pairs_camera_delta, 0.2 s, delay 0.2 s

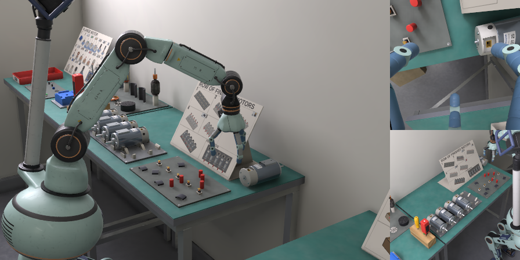R 127 79 1945, 3 93 37, 99 3 -16, 108, tips 0 -62 147, 54 31 147, -54 31 147. Base. Camera 1722, 0 -93 -36

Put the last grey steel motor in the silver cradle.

position x=+54 y=+7 z=-10 rotation rx=-0.6 ry=+27.2 rz=+10.0 grip=+1 thumb thumb_x=+0 thumb_y=-1 thumb_z=+0 index index_x=+0 index_y=+0 index_z=+0 middle middle_x=+0 middle_y=+0 middle_z=+0 | base forward=+0 left=+0 turn_left=+0.0
